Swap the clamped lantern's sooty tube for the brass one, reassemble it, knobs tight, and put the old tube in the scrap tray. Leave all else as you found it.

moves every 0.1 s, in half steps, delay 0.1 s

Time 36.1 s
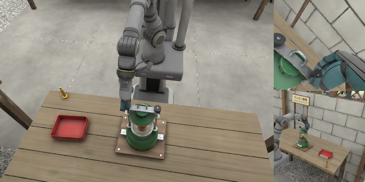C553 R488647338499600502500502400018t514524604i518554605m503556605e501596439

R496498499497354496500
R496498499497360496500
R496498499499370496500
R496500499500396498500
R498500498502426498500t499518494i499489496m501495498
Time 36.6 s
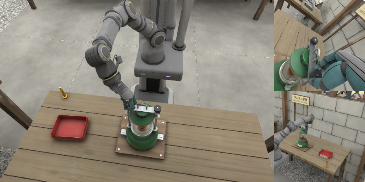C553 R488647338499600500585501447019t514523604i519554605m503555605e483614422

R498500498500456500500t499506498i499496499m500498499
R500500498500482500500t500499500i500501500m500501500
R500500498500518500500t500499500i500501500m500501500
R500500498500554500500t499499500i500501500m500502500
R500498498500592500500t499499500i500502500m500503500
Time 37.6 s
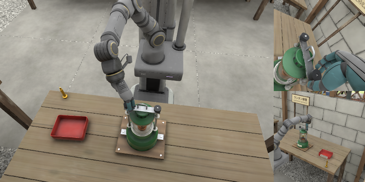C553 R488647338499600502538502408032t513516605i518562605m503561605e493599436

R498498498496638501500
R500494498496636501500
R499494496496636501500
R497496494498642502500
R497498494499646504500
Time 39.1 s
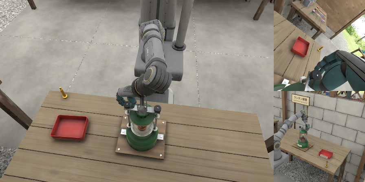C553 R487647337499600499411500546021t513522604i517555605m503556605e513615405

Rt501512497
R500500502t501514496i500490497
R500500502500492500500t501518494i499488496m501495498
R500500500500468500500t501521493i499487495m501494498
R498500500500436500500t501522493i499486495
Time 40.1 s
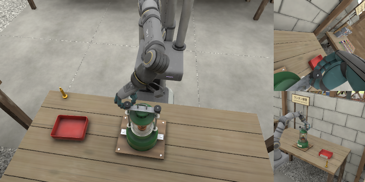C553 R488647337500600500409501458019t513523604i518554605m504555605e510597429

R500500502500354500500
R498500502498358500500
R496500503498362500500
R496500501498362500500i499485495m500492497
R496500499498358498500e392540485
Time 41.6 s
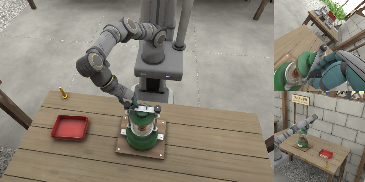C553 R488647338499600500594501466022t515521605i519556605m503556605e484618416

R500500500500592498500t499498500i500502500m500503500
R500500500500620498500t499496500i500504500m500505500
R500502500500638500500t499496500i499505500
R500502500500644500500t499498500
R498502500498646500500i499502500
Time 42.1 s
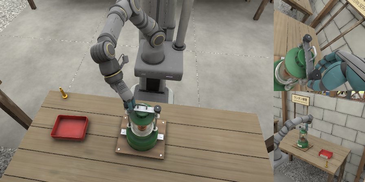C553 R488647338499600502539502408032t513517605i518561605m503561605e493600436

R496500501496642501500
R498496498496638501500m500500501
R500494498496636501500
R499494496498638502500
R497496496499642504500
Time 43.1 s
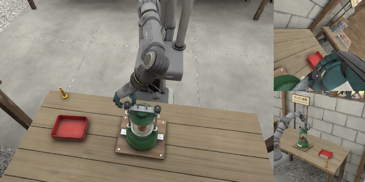C553 R487647337501600499400501509026t512519605i518558605m503557606e511604417

R502502502503582504500t501500500i500495500m500496500
R500502502502552502500t501504499i500499500m500499499
Rt501513497i500495498m500496498
Rt502521494i500490497m500493497
Rt502524492i499487496m501491497
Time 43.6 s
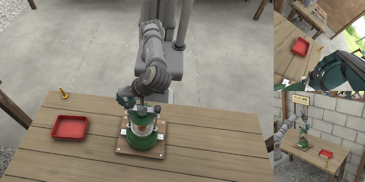C553 R487647337500600499411500546020t513522604i518554605m503555605e513615405

Rt501517495i499491497m501493497
Rt501518494i499490496m501492497
R500500502502492500500t502522492i499488495m500491496
R500500502502468500500
R500498502500436500500
R500498502500400500500t501522492
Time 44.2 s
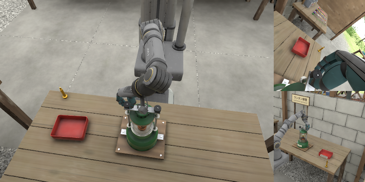C553 R487647337500600500407499538018t514523604i517554604m503554605e512610409

R500498502500376500500t499521493m501492497e485410620
R500498502500360500500t499520493i500488496
R500498502500354500500t499522492i500487496
R500500502500352500500
R500500502500354500500
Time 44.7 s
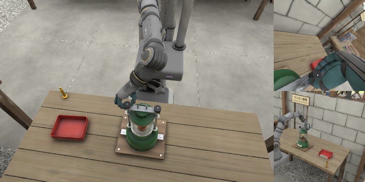C553 R488647337501600501414501448018t515523604i517554604m503554605e510595433

R498500502498358500500t498521492
R498500502498362500500
R496500501498362500500e424518506
R496498501498358500500
R496498501498354498500
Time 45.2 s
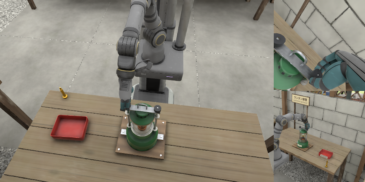C553 R488647338499600502500502400018t514524604i517554605m503555605e501595439

R496498501497352496500
R496498499497360496500
R496498499500370498500
R496500499500398498500
R496500499500426498500t499517495i500490497m500493498
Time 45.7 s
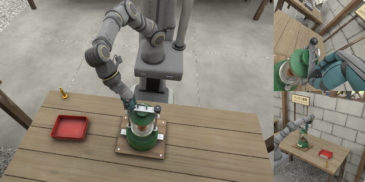C553 R488647338499600500585501447019t514523604i517554605m504555605e483614422

R498500498500456498500t499506499i500497499m500498499
R498500498500482500500t499499500i500501500m500501500
R498500498500518500500t499499500
R498500498500554500500t499498500i499502500m500502500
R500498498500592500500t499498500i499502500m500503500e502422599
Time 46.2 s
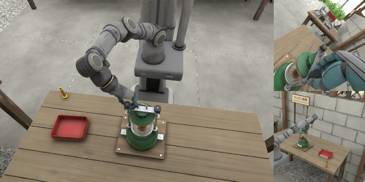C553 R488647338500600500593500463023t514521604i518556605m503556605e484616420

R500498500500620500500t499496500i500504500m500505500
R500500500500638500500i500505500
R500502500500646500500t499498500i500503500m500503500
R498504500498646500500
R498500500498642500500
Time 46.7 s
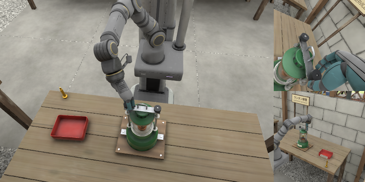C553 R488647338499600502528502404032t513517604i517561605m503561605e498597438

R498496498496638501500
R498494498496636501500
R497494496496638503500
R497494496499642504500
R497496494499646504500
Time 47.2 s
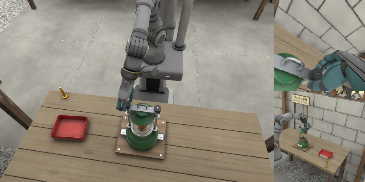C553 R488647338502600501434502425032t513517604i517561605m503561605e511594435

R497496496499648504500t500502500m500499500
R498498498499642504500t500506500i501496500m500495500e499572377
R498500500501634504500
R498500500503612504500t500505500i500496500m500495500
R500502502503584504500t501500500i500496500m500495500
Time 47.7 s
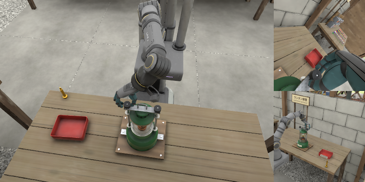C553 R487647337501600499402501518025t512520605i518558605m503557605e511608412

R500502502502550502500i500496500
R500502502502524500500t500499500i500496501m500499500
Rt500509498i500497499m500497498
R502500502502502500500t501518495i499492497m500494497
Rt502526491i499487494m500491496
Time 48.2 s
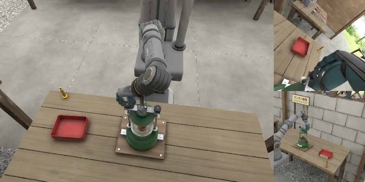C553 R487647337500600500411500546021t513521604i518555605m503555605e513616405

Rt502521493i499488496m500492497
R500498502500492500500t501521493i499488496m501491497
R500498502500468500500t501520493m501492497
R500496502500438500500t501519494i499489496
R500496502500402500500t500518494
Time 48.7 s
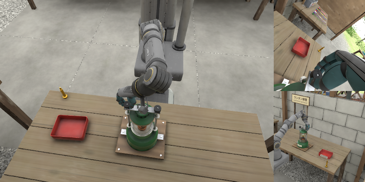C553 R487647337500600500407500537019t514523604i517554605m503555605e512611409

R500496502500376500500t500517495i500490497m500493498
R500496502500360500500m500493497
R500496502500354500500
R500496502500352500500t499518494
R500496502500354500500
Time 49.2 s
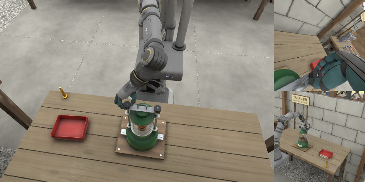C553 R488647337500600501415501448019t515523604i518554605m503555605e511595433

R498496502498360500500e478486552
R496496503498364500500t498516495
R496496501498362500500
R496496501498358498500
R496496501497354496500
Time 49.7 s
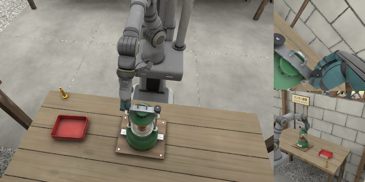C553 R488647338498600502500502400019t514524604i518555605m503555605e501595439

R496494501497352496500
R496494499497358496500
R496494499499370496500
R496500499502398498500
R496502499502428498500t498517495
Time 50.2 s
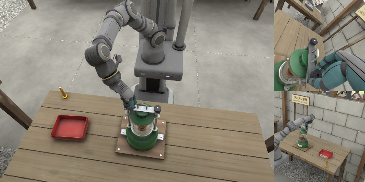C553 R488646338499600500585501447019t514523604i518554605m503555605e484614422

R498498498502458500500
R498496498
R498494498
hold
hold
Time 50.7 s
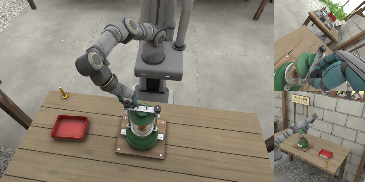C553 R488645338499600500595501470019t514523604i518554605m503555605e486620414

hold
R498496498500508498500
R498492498500516498500
R500486500500528500500t497517494m501493498
R500482500500534500500
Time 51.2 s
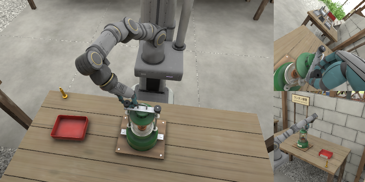C553 R488644338500600500594500465019t513523604i518554605m503555605e485617417

R500478500500538500500
R500478500500538500500t499514496i499493498e497468543
R500480500500536500500t501511497i500495498m501493497e500472538
R498482502500530500500
R496482501500524498500
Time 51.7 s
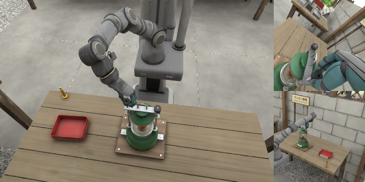C553 R488640338499600500581501442019t510523604i518554605m504556606e485610425

R489484498498518498500t502512497i499496499
R477492496498522500500
R463506494500528500500
R450526494500536500500
R440548493500542500500
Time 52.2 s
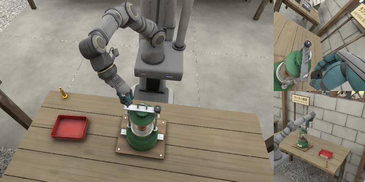C553 R484639338500600500570500428020t511523604i518554605m504556605e485608428

R435572496500546500500
R435590496500548500500
R437608498500544500500t502513497i500494499m500493498
R443618499498540500500t503515496i500493498m500492497
R451626500498534500500t503517495i499492497
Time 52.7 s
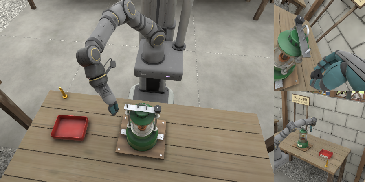C553 R471656337500600500543500410020t512523604i518554605m504556605e482608433

R458630501500530502500i499491497m500491497
R466634501500524502500
R474634502500518502500t502517494
R480636501500514500500
R486634500500510500500
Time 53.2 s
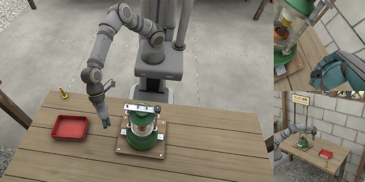C553 R463685337500600500524500403019t513523604i518554605m503555605e477614431

R488632500500508500500
R494624501
R496602501
R498574500
R500548500t500514496i499493498m500493497
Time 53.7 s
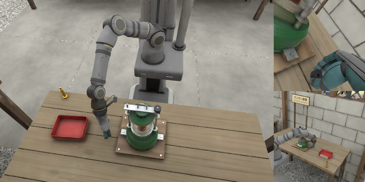C553 R461710337500600500520500402019t514524604i518554605m503555605e471625426

R500530500t499511497i499495498
R500516500
hold
Rm501494498
hold
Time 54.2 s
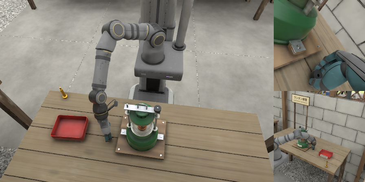C553 R460716337500600500520500402019t513523604i517554604m503555605e470627426

hold
Rt500506499i500497500m500497499
Rt501500500i500499500m499500500
Rt500499500i500501500m500501500
Rt500499500i500502500m500502500
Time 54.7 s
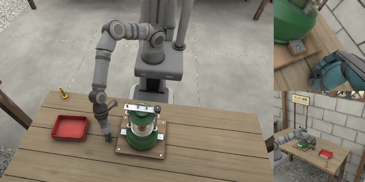C553 R460716337500600500520500402021t513522604i518555605m503556605e470627426

Rt500498500i500503500m500502500
Rt500497500i500503500m500503500
Rt500494500i500506500m500506500
hold
hold
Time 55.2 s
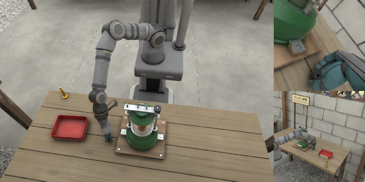C553 R460716337500600500520500402031t513517604i518560605m503561606e470627426

Ri500502500
R500488500
R500466500
R502434500
R502400500500502500500
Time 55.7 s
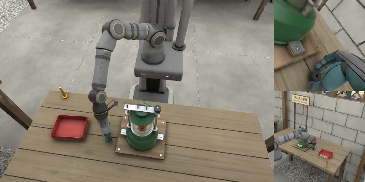C553 R460713337500600500520500402036t513515604i518563605m503563606e471624427

R504378499500504500500
R508364499500506500500
R512360496500510500500
R515360496500514500500
R521360495500518500500e556442519
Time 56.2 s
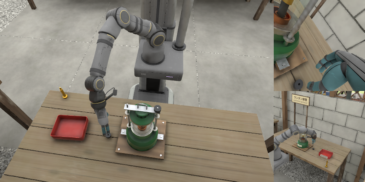C553 R462686336500600500516500401036t513515604i518563605m503563606e480610431

R529362493500524500500
R537364490500530500500
R545368489500538500500
R549378488500544500500
R553390488500546500500
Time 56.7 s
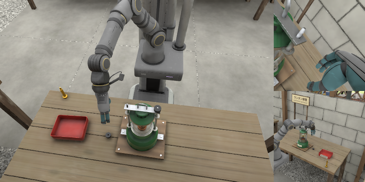C553 R469658335499600500495500400036t513515604i518563605m503563606e496599434

R553408490500548500500
R555424491500550500500
R553436492500550500500
R555446491500550500500
R553456492498550500500
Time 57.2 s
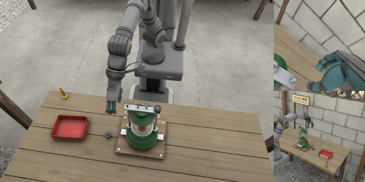C553 R481640333499600500460500408036t513515604i518563605m503563606e507595434

R554464493498550500500
R554472495498550500500
R554476497500548500500
R554484497500548500500
R552488498500550500500
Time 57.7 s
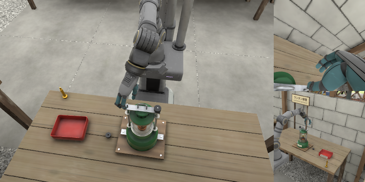C553 R491633332499600500433499426036t513515604i518563605m503563606e512596431

R552494498500550500500
R553498500500550500500
R553502502500548500500
R553506504500548500500
R553512504500548500500
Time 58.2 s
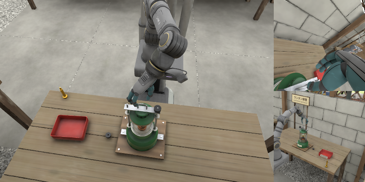C553 R504632332499600500409500458036t513515604i518563605m503563606e518600421

R551518504500550500500
R547524505500546500500
R541530506500540500500
R531532505500530500500
R519536503500520500500
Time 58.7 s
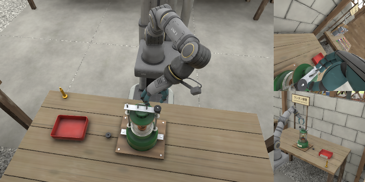C553 R514637333499600500401499490036t513515604i518563605m503563606e524606413

R511530502
R502520502
hold
hold
hold
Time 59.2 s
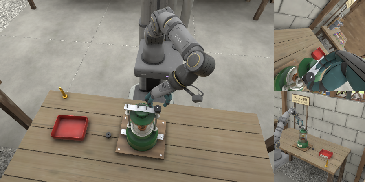C553 R516641333499600500400499496036t513515604i518563605m503563606e524607412

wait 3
R498498500
hold
hold
R498502500500508500500
R498506500500516500500
R498510500500524500500
R498512498500528500500
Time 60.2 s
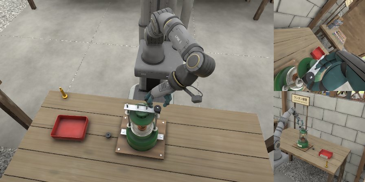C553 R516642333499600500400499502036t513515604i518563605m503563606e525609410

R498514500500528500500
R498514500500528500500
R498512500500528500500
R498512500500526500500
R500516500500518500500
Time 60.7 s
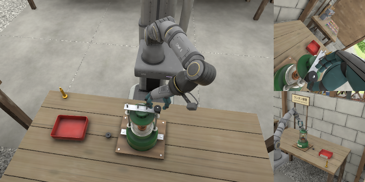C553 R516645333499600500402499522036t513515604i518563605m503563606e527616404

R498518500
R498514500
hold
R498502502500500498500
Rt500503500i500498500m501497499
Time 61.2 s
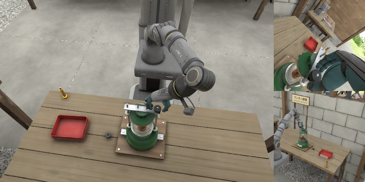C553 R516648333499600500404499528036t513515604i518563605m503563606e527616404

Rt500509500i500493500m501491499
Rt500504500i500496501m500497500
Rt500508499i500496500m500498500
Rt501517495i500491497m500496498
Rt502526491i499484495m500492497
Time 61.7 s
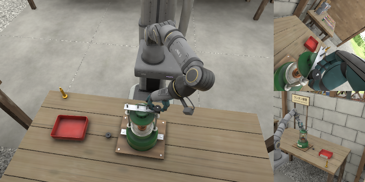C553 R516648333500600500404500528025t513521604i518558605m503558605e526616404

Rt502526490i499485495m500492497
R496498501t502526490i499484495m500492498
Rt502526490i500484495
hold
hold
Rt502527489m501492497
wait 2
R496498501500460500500e478452538
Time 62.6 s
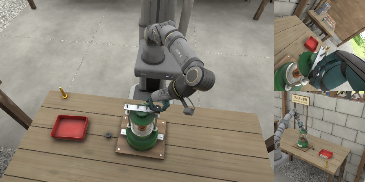C553 R516648333500600500404500528019t513524604i519555605m504555604e527616404

R496498501500420500500
R498498502500416500500
R498498502500446502500
hold
hold
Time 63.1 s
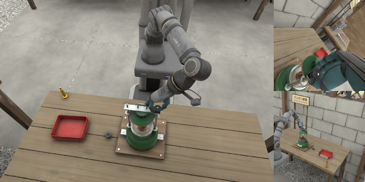C553 R516648333500600500401500488019t513524604i519555605m504555604e522605415

hold
R496498501500474498500
R496498501500446498500t503525490i498486495
R496498501500412498500
R496498501500386500500t502524491i499487496m500493498
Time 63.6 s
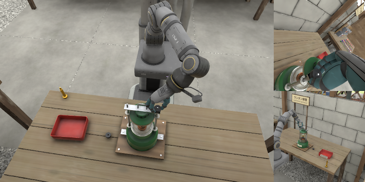C553 R516648333500600500405500469019t514524604i518555605m504555604e520600421

R498498500500370500500t501523491m500494498
R498498502500364500500i499488496
R498500500498366500500
R498500500498368500500
R496498501498368498500t501521492
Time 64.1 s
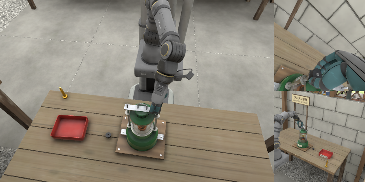C553 R517648334500600502468502405019t514524604i517556605m503555604e515593437

R496498499498364498500e430516483
R496498499498362498500
R498498498497362496500
R498498498497362496500t499521492
R498498498499362496500
